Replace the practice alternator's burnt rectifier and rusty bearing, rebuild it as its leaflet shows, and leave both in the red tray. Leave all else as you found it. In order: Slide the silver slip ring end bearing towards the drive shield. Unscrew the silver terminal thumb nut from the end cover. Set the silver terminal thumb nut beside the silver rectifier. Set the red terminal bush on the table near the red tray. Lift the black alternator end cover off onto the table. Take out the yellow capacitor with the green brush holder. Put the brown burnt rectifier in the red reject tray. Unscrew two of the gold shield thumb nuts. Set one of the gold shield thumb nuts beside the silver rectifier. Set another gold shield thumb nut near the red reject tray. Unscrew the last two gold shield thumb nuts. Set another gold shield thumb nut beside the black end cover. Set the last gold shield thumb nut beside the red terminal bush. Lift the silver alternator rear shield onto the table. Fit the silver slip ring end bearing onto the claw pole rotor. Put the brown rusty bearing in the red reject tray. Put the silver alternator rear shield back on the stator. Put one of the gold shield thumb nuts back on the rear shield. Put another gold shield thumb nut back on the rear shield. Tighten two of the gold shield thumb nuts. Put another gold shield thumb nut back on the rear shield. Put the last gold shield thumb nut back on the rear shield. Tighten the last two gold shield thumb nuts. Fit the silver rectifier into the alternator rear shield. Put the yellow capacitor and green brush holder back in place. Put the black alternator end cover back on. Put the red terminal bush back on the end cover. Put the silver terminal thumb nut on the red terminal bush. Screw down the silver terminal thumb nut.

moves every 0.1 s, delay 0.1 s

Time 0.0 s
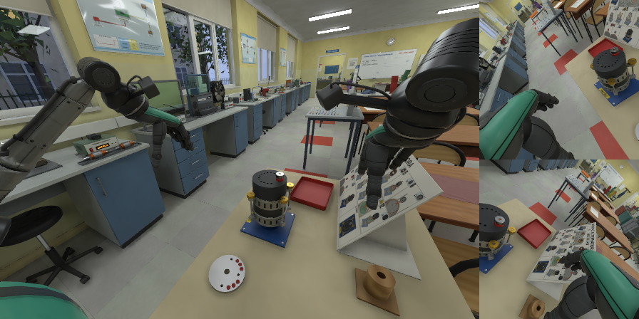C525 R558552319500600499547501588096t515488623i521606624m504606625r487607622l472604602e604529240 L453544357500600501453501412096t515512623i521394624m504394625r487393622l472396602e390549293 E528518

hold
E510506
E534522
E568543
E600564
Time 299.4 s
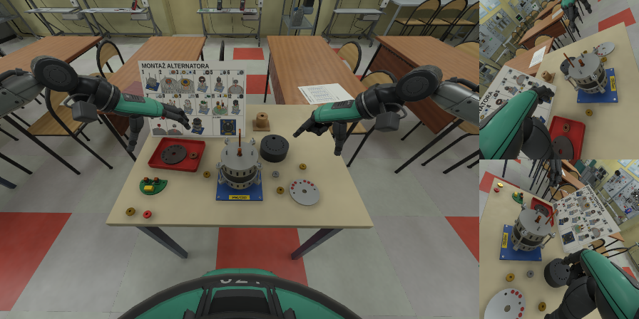C551 R552588332500600500418500557072t515488623i516606624m506544574r490540566l479539559e623546253 L446583334501600500418500443096t516530613i521377613m504377615r487377611l471381590e376547254 E500548

L501499500
Lt500498502i499503502m500508502r500502501
Lt500493505i497508506m500538502r500524506l500506506
Lt500488508i495513509m501567484r500564496l503538516
Lt502486508i495514508m502565465r502575469l506571500
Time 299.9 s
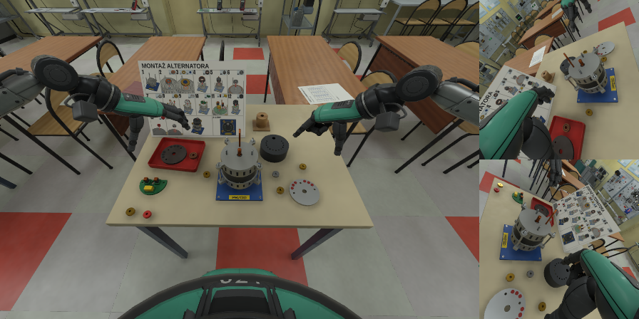C551 R552588332500600500418500557072t515488623i516606624m506544574r490540566l479539559e623546253 L446583334500600500418500443096t515527615i520380615m504389617r487383613l471382591e377547255 E500548

Lt500489506m501541460r503555452l507571468
Lm501515474r502522464l505541454
Lr501504484l502511471
Lm500501496l500501491
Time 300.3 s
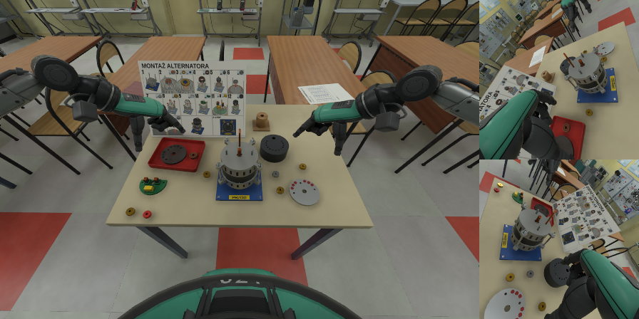C551 R552588332500600500418500557072t515488623i516606624m506544574r490540566l479539559e623546253 L446583334500600500418500443073t516513623i515394623m506456578r490459573l478461572e377547255 E500548

Lr500500498l501500498
Lr500500498
Lr500500498l501500498
Lr500500498l500500498
Lr500500498
Lr500500498
hold
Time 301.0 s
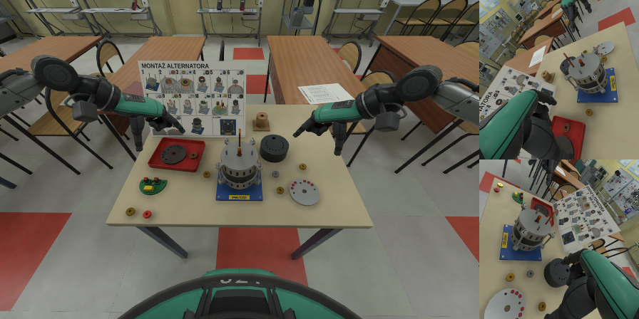C551 R552588332500600500418500557072t515488623i516606624m506544574r490540566l479539559e623546253 L446583334500600500418500443072t515512623i515394623m506457574r490460567l479461560e376547255 E500548

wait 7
R494511496500502500500t500510502i500495502 L513494503500499500500t500490501i500512502e504502510
R487523492500504500500t500516502i499490502 L528488507500498500500t500485501i500518502e510506522
R482532489500505500500t500516501i500488501 L541483510500497500500t500485501i500517501e517508533
R479537488500506500500t500511500i500487500 L545484511500496500500t500487500i500513500
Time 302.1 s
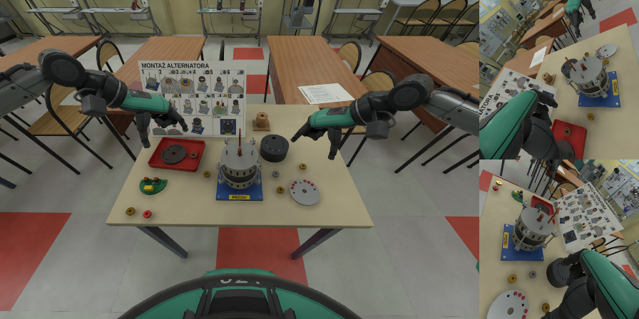C551 R549592330500600500420500560061t515496625i515601625m506544574r490540566l479539559e623547253 L452580335500600500419500442058t516504624i515405625m506457574r490460566l479462560e379548260 E500548

R477541486500507500500t500510500i500489500 L537501509500496500500t500487500i500513500
R476541486501507501500t500512500i500488500e495514503 L525521505501496500500t500486500i500513500
R478542486501506500500t500513500i500488500 L512540502501496500500t500488500i500505500
R481542488500505500500i500489500 L503550500501496500500t500496500i500505500
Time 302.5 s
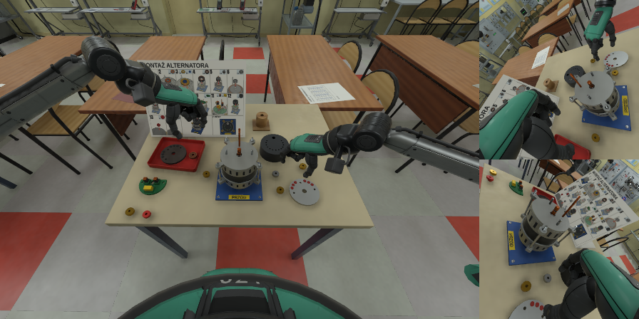C551 R539609324500600500426500567038t515511625i515585626m506544574r490540566l479539559e621553253 L467581339500600500422500437033t515487624i515422625m506457574r490460566l479462560e386552271 E500548

R489538493500503500500t500501500i500498500 L500555499500496500500t500498500
R497530498t500506499i500493499m500500498r500501498l500501499 L500556499500496500500t500498500
R500517499t500501500i500497500m500500501r500501500l501500500 L500556499501496500500i500503500l500499499
Rt500503499i500495499m500499500 L500554499501496500500t500489498i501511498m500500498r500500497l500499498
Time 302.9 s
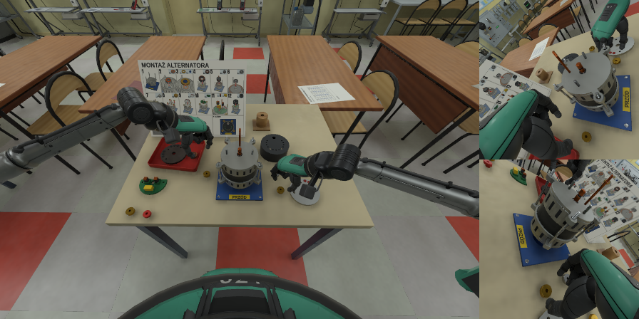C551 R534625321500600499430500571026t515519625i515576625m506544574r490540565l478539559e618561254 L469604339500600499426499433025t515482624i515426625m506457574r490460566l479462560e387559268 E500548

Rt501509498i501489498m500500498r500500499l500500498 L500547499t500498500i500502500m501500500r500500499l500499500e504512496
Rt500499500i499500500m500500501r500500501l500500501 L499537499t499501500i499498500m500500501l500500501
Ri499503501m500500501l500500501 L499520500i499494501r500500501
R500500500m500500502 Lr500500501
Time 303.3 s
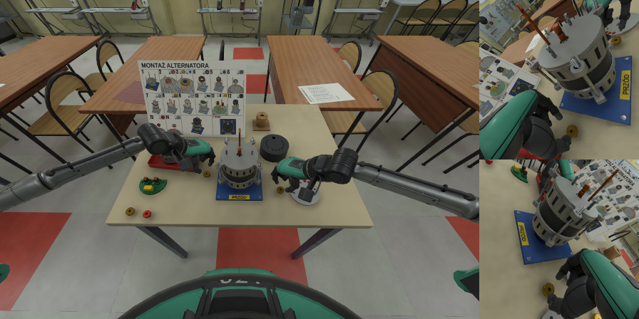C551 R534627321500600500429500571014t516526623i516567624m506543572r490541565l479539558e618561254 L468624339500600500429500430018t515477624i516430625m506457574r490460565l478461559e389565266 E500548

Lt500501500
hold
hold
L500500500
R500504500 L500504500
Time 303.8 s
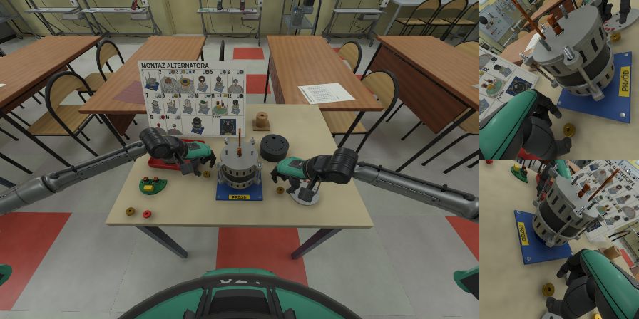C551 R534627321500600500429500571023t515520624i515573625m506543574r490541566l479539560e618561254 L468626339500600500429500430022t515479624i515427625m506457575r490460566l478461560e389566266 E500548

R500512500 L500512500
R500517499 L500517501500500499500
R500517500 L500517501
R500511500 L500512500
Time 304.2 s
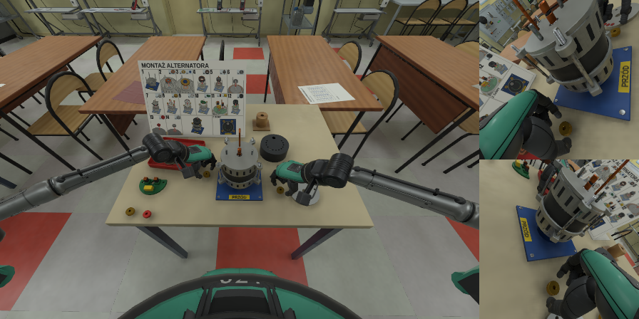C551 R534632320500600500429500571023t515520624i515573625m506543574r490541566l479539560e617563254 L468631339500600500429500430022t515479624i515427625m506457575r490460566l478461560e390568266 E500548

R500505500 L501505499500500500500
hold
hold
hold
Rt500505500i500495500 Lt500495500i500505500
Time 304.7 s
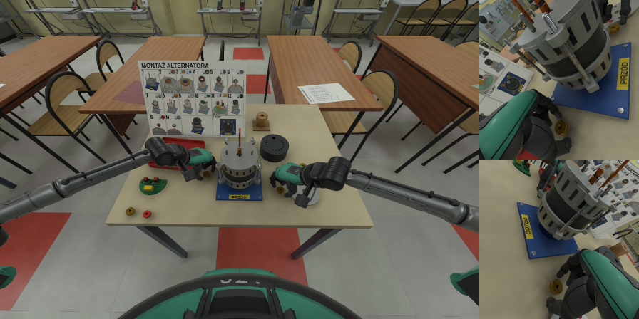C551 R534634321500600500429500571023t515520624i515573625m506543574r490541566l479539560e616564254 L468633339500600500429500430022t515479624i515427625m506457575r490460566l478461560e391569266 E500548

hold
Rt500505500i500495500
Rt500504500i500494500 Lt500496500i500505500
Rt500504500i500494500 Li500505500
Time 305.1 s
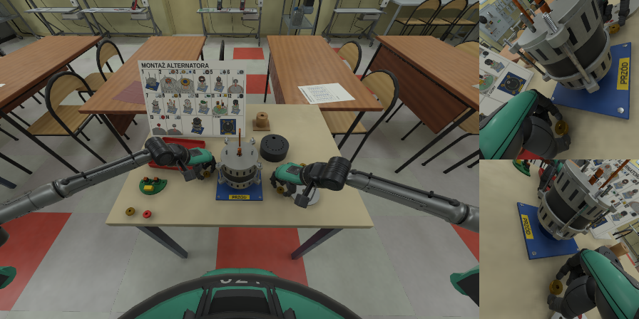C551 R534634321500600500429500571016t515525624i515569626m506543574r490541566l479539560e617564254 L468633339500600500429500430015t515475624i515431625m506457574r490460566l478461560e391569266 E500548

Rt500504500i501494500 Lt500497500i500505500
Rt500504500i501494500 Lt500497500i500506500
Rt500501500i501497499 Lt500496500i500506500
Rt500507498i501491497m500500499r500500499l500500499 Lt500501500i500502499
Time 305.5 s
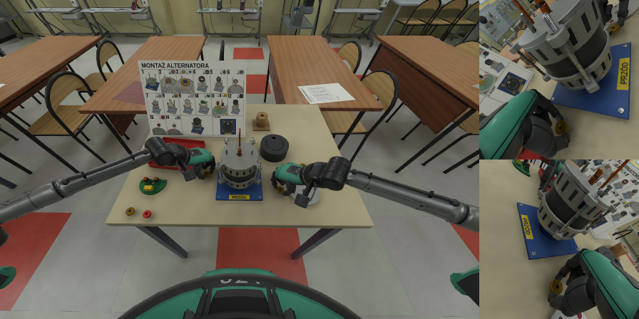C551 R534634321500600500429500571011t515528625i515565626m506543574r490541566l479539560e617564254 L469633339500600500429500430011t515472624i515436626m506457574r490460566l478461560e391569266 E500548

Rt501513496i502485495m500500497r500500497l500500497 Lt501494498i501508497m500500499r500500499l501500499
Rt501518494i502483494l501500497 Lt501487496i502513495m500500497r500500497l501500497
R500500500t502515496i502487496m500500497r500500497 Lt502482495i503516495
R500498500t501509498i501491498m500500497r500500497l501501497 L500498500i502515495m500500497r500500497
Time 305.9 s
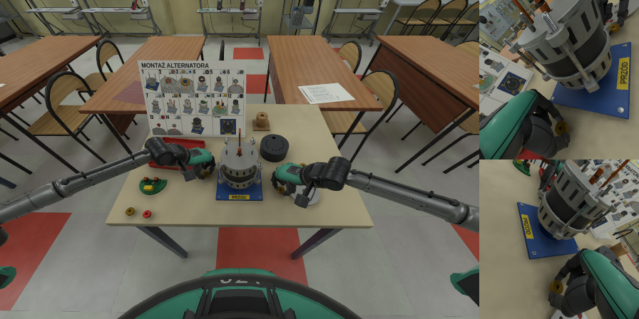C551 R534634321500600500429500571009t515529624i515563625m506543572r490541564l479539557e617564254 L468633339500600500429500430009t515471624i516438625m506457573r490460564l479461558e391569265 E500548

R500495500t501506499i501493499m500500497 L500494500m500500497r500500497l501500497
R500490500m500500497r500500497 L500489501m500500497
R500485500m500500497r500500497l500500498 L500485500m500500497r500500497
R500481500t501508498i501493498m500500497l500500498 L500482500m500500497r500499497l500500498
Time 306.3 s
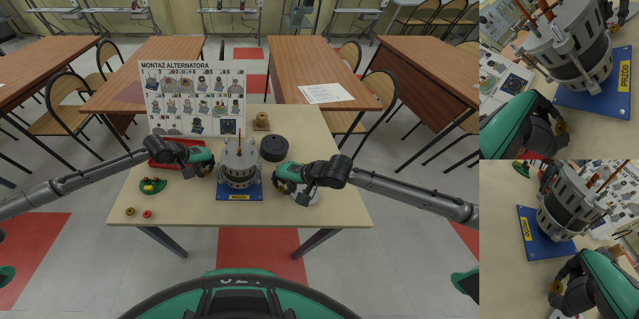C551 R534632320500600500429500571010t515528624i515563626m506544568r490541560l479540555e617563254 L468630339500600500429500430009t515471624i515438625m506456569r490460561l479461555e390568265 E500548

R500480500 L500480500
R500484500m500500497r499501498l500501499 L500484500m500500497r500499497l500500498
hold
L500498500m500500497r500499498l500499498
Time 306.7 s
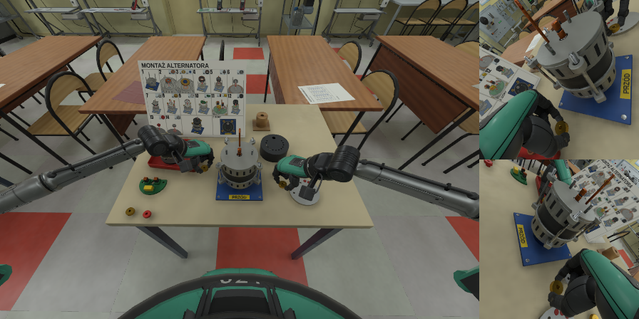C551 R534624321500600500429500571010t515529624i515563626m506544565r490541558l479541553e618561254 L468624339500600500429500430009t515471624i515438625m506456566r490459558l479461553e389566266 E500548

hold
Rm500501500r500502499l500501499
R500494500500498500500 L500493500500498500500m500499499r499498499l500499500
R498484500500494500500 L500481500500495500500
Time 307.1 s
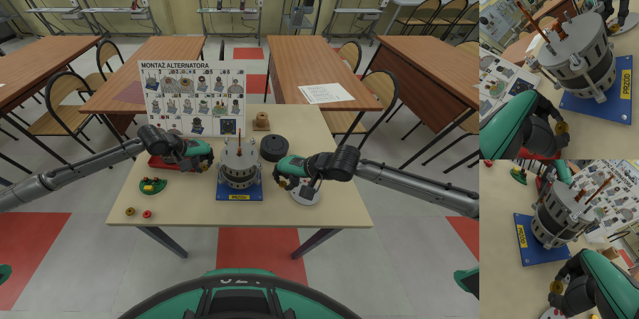C551 R534624321500600500429500571010t516529624i515563626m506544564r490542557l478542552e618561254 L468623339500600500429500430009t515471624i515438625m506456564r490458556l478460551e389565266 E500548

R497474499500489500500 L500468500500493500500
R495467499500485500500 L500459500500491500500
R494463500500484500500t501508498i501492498 L500454500500489501500
R494461500500483500500t501510497i501490497m500500499 L501451501499488501500
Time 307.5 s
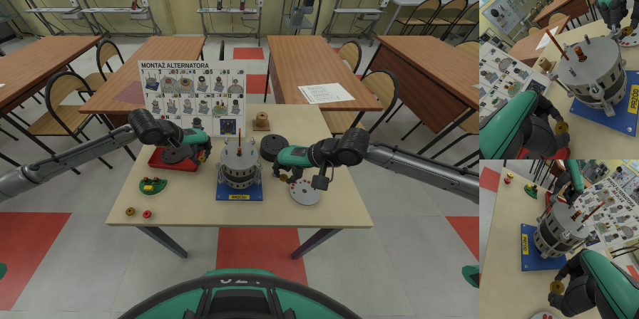C551 R532613321500600500418500557010t516529624i515563626m507545564r490543557l478542551e619557256 L468608339501600500438501422009t515471624i515438625m506455563r490457556l478459551e387562266 E500548

R495462500500483500500t501512497i501488496 L508455504499487500500e506489516
R494463500499483500500t501513496i502487495r500500499 L519462509500486500500
R491468500499483500500t501515496i502485495 L530473514500486501500
R485474501500483500500t501513496i502488496e489499521 L539487517500488501500
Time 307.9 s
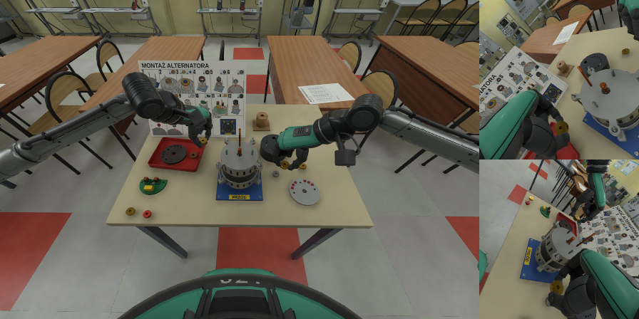C551 R530596321500600500406500534009t516529624i515563625m507545563r490543556l478542551e618554261 L474591342500600500455500411009t515471624i515438625m506455563r490457556l478459551e390559273 E500548

R477482501500483500500t501511497i501490497m500501500e484503526 L538497516500490500500
R469490501499483500500t501507498i501494498e477508530 L530503513500492500500
R468497500499485500500e475510528 L518505508500495500500
R473502500500489500500t501508498i501492498e480507520
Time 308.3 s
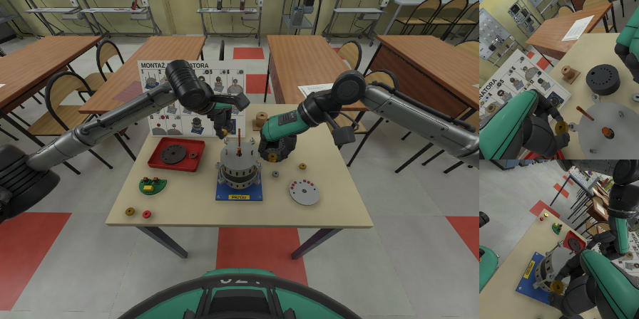C551 R519590321500600500400500509010t516529624i515563625m507545563r490543556l478542551e611555271 L488590348500600499468499405009t515471624i515438625m506455563r490457556l478459551e405561285 E500548

R483504499500493500500t501509498i502490498
Rt500507499i501493499 L500499499
R500500500
hold
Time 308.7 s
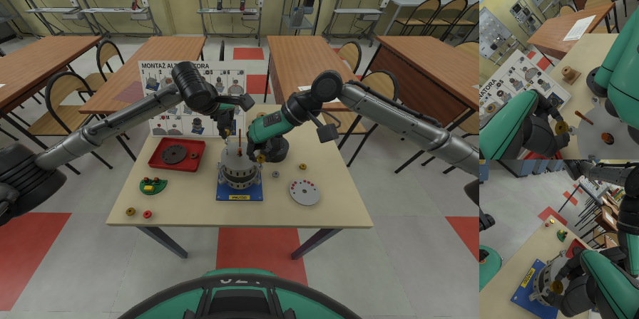C551 R513591321500600500400500501010t516529624i516563626m507545563r490543556l478542551e605558277 L489590349500600500468500405009t515471624i515438625m506455563r490457556l478459551e407562286 E500548

R500500500t501507498i501492498m500499501
R500502500 L500502500
R500505500 L501505500
R501507500 L502507500500501500500
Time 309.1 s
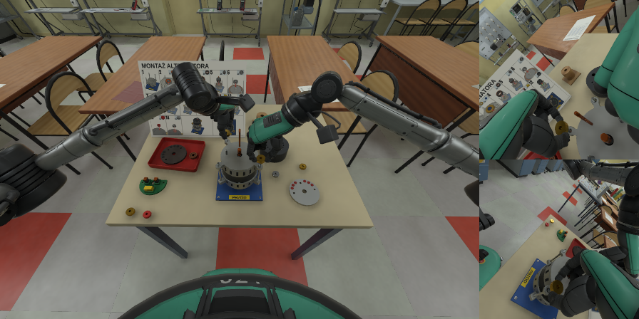C551 R513592321500600500400500501010t516529624i515564626m507544564r490543556l478542551e605558277 L489591349500600500468500405009t515471624i515438625m506455563r490457556l478459551e407562286 E500548

R501506500 L501506500
R501505500 L500505500
R500505499 L500504500
R500504499 L500503500
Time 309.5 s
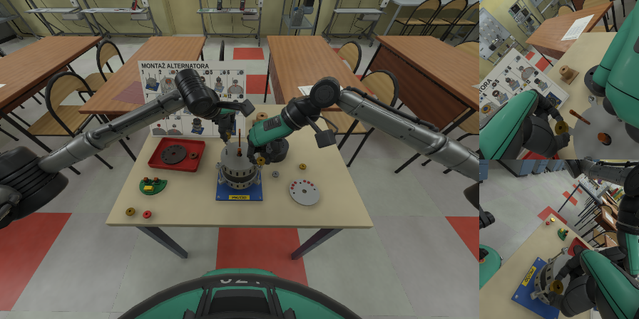C551 R514595321500600500400500501010t516529624i515564626m507544564r490543556l478542551e605559276 L490594349500600500467500405009t515471624i515438625m506455563r490457556l478459551e407563286 E500548

hold
L500500500
hold
hold
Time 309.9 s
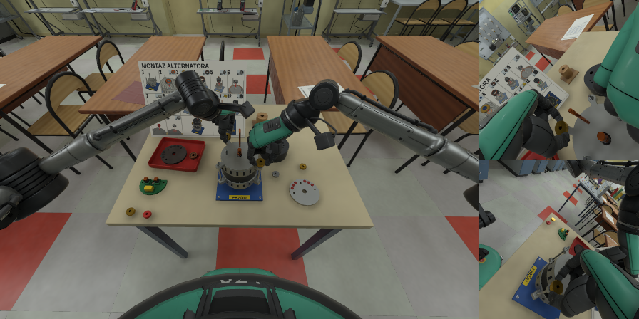C551 R514596321500600500400500501010t516529624i515564626m507544564r490543556l478542551e605559276 L489594349500600500467500405009t515471624i515438625m506455563r490457556l478459551e407563286 E500548

R500501500 L500501500
R500503500 L500503500
R500503500 L500503500
R500502500501501500500 L501502500500501500500
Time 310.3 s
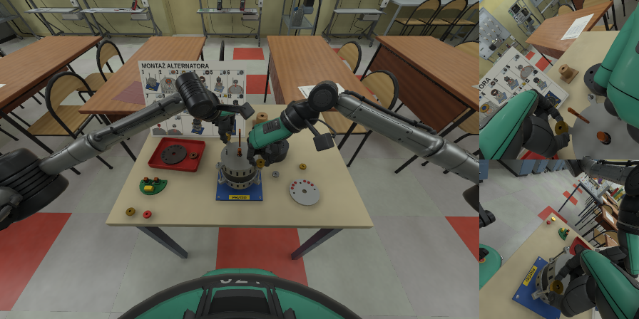C551 R514597321500600500400500501009t516529624i515564626m507544564r490543556l478542551e605559276 L489595349500600500468500405009t515471624i515438625m506455563r490457556l478459551e407564286 E500548

R500501500501508500500 L501500500500507500500
R501501500500515501500t499507498i501492497 L501500500500514500500
R501501501499521501500i501493498 L501500499500520500500
R500501501500525500500t500508498i501491497m500501499 L501500499500524500500
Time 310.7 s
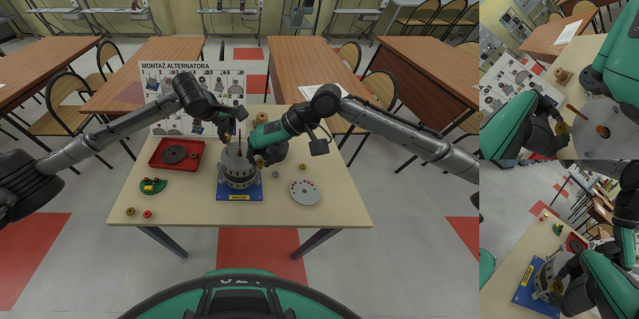C551 R514597321499600500401499516009t516530624i516563625m507544564r490543556l478542551e607559275 L489595349500600500454500411009t515471624i515438625m506455563r490457556l478459551e406563285 E500548

R501501501500528500500t501510498i501489497 L501501499500527499500
R501501501500530500500t501512497i501487496 L501500499500530499500
R501501501500533500500t501513497i502486496 L501500499500532500500
R501501501500534500500t501515496i502484495 L501501500500532500500
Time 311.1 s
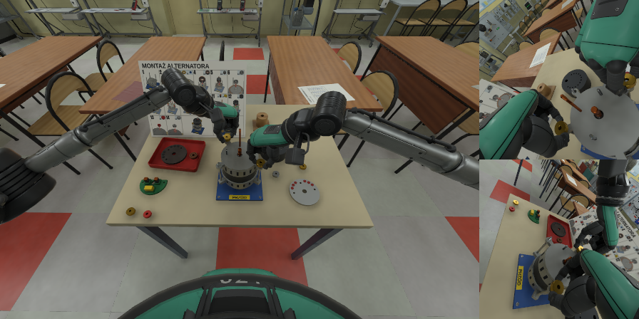C551 R513597321500600500417500556009t516530624i515563625m507545563r490543556l478542551e609559272 L490595349500600500422500437009t514471624i515438625m506455563r490457556l478459551e404562284 E500548

R501501501500533500500i503484495 L501501500500532499500
R502501501500532500500t501515495 L501500499500531499500
R502501501500530500500 L501500499500528500500
R501501501500527500500e485508512 L501501500500526500500
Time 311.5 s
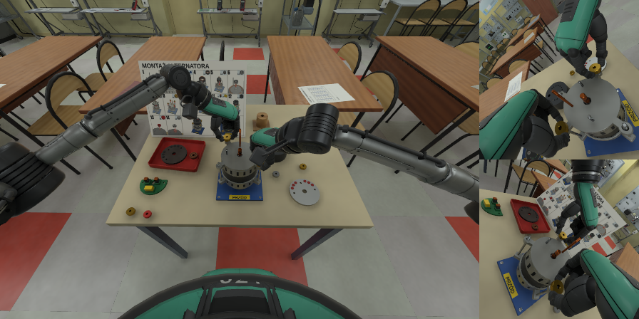C551 R513597322499600500453499588009t516530624i516563625m507545563r490543556l478542551e607563273 L490595348500600500402500479009t515471624i515438625m506455563r490457556l478459551e407561287 E500548

R502501501500523499500 L501500500500522500500
R502500501500518499500 L501500499500518500500
R502498500500511499500 L501498499500511500500
R502497500 L501496500
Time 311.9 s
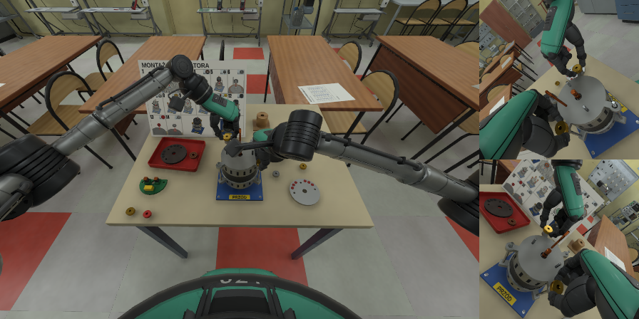C551 R513596322499600501482499598009t516530624i516562625m507545563r490543556l478542551e601566277 L489595348501600500400501509009t515471624i515438625m506455563r490457556l478459551e413560290 E500548

R501497500 L501496500500500501500
Lt500483494
hold
L501497499
Rt500512497i501488496 Lt501487496i502511497
Rt500504499i500496499 Lt500496499i500504499
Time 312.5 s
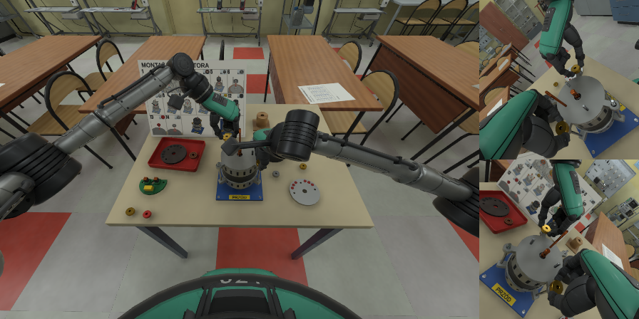C551 R513596321500600500484500599009t517530624i516562625m507545563r490543556l478542551e599566277 L489595348500600500401500510009t515471624i515438625m506455563r490457556l478459551e414560290 E500548

Rt500499500i500501500 Lt500501500i500499500
Rt500499500i500501500 Lt500501500i500499500
Rt500499500i500502500 Lt500501500i500498500
Rt500498500i500502500 Lt500501500i500497500
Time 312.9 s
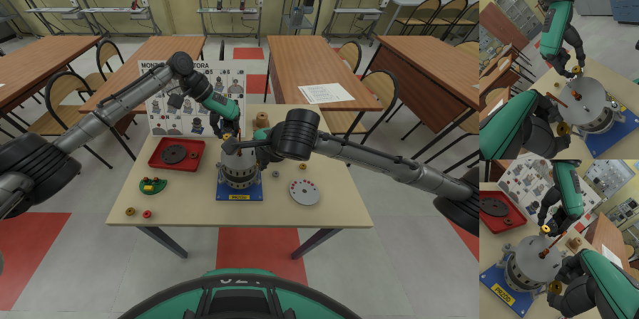C551 R513596322500600501484499599012t517527624i516565626m507545563r490543556l478542551e599566278 L489594348500600500401500510013t515474624i515437625m506455563r490457556l478459551e413560291 E500548

Rt499495500i500506500m500499502r500499501l500499501 Lt500505500i500494500m500500502r500501501l500501501
Rt499494500i500506500m500499505r500499502l500500503 Lt500505500i500494500m500501505r500501502l500501504
Rt498496500i499505500m500500506r500498506l501498505 Lt500504500i500495500m500500506r500502506l500501503
Rt499499500i499502500m500500506r500499504l500499503 Lt500501500m500500506r500501504l501501506
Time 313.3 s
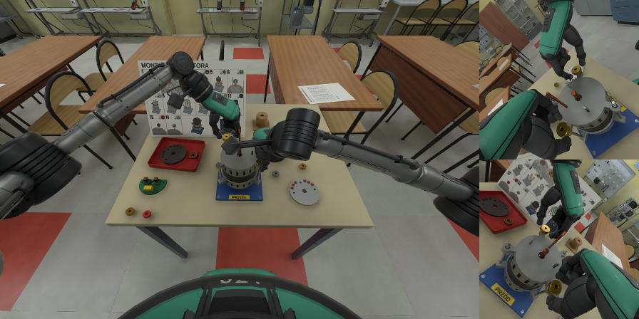C551 R514596322500600501484499599020t516523624i516571626m507544566r490542558l478541553e599566278 L489594348500600500401500510020t515478624i515431625m506456566r490458557l478460553e413560291 E500548

Rt499500500m500500506r500497504l501498505 L500500500t500499500m500500506r501503504
R501501499r500498503 L500501501m500501504r500502504l501501504
R502502499500499500500r500499503l501499503 L499502501500499500500m500500503
R501502500500492500500m499500502 L499502501500491500500r500500502e493499497
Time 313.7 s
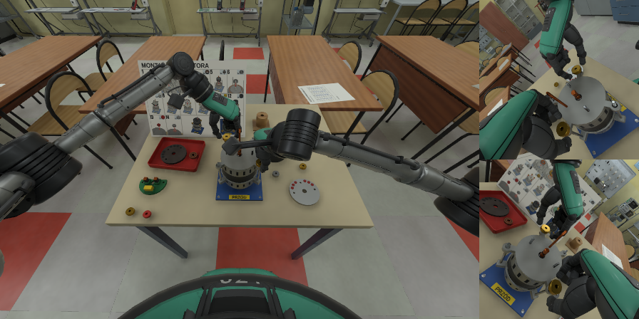C551 R514596322500600501483499599021t515522624i515572626m507544573r490539563l479539558e599566278 L489594348500600500401500510020t515478624i515429625m506457573r490461563l479461559e413560291 E500548

R500501500500485500500r500501501l500500501 L500501500500483500500m500500501r500499501
R500499500500478500500m500499501r500501501 L500499499500476500500r500499501
R500499499500474500500r500501501 L500499499500471500500r500499501
R501499500500472500500r500501501 L500499500500469500500
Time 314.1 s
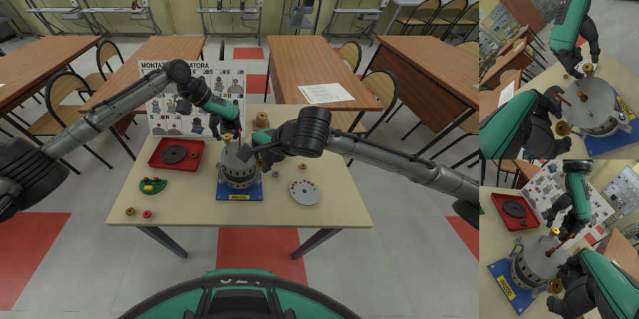C551 R514596322500600500459500591021t515522624i515572626m506544574r490540565l479539560e604564275 L489595348500600500402500482020t515478624i515429625m506457574r490460565l479461559e409560288 E500548

R501499500500473501500r500500501 L500500499500469500500r500500501
R500499500500476501500 L500500500500473500500
R500499501500481500500 L500499500500478500500
R500499501500489500500 L501499500500487500500
